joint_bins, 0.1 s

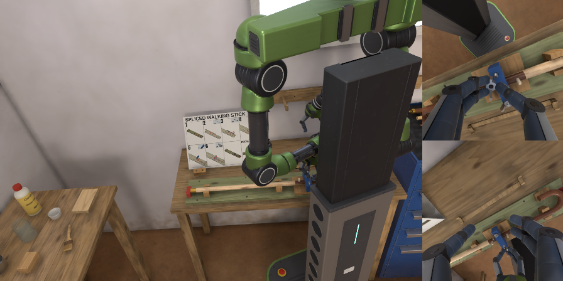R joints -5 -24 130 25 -75 140, 352 -152 237, 0 0 -100, -71 -71 0, 60, tips 0 -39 145, 12 38 147, -12 38 147. L joints -78 -11 100 -33 -106 -65, 190 -46 115, -4 -4 -100, 75 66 -6, 8, tips 0 13 145, 12 -12 146, -12 -12 147. Torso joints 816. Base. Camera -717 556 1171, 79 -15 -60, -29 -95 -15

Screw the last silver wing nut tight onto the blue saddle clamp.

128 128 128 128 128 128 120 128 128 128 128 128 128 128 128 128 127 127 128 127 128 129 0 128 128 128 128 128 128 128 128 128 128 128 128 128
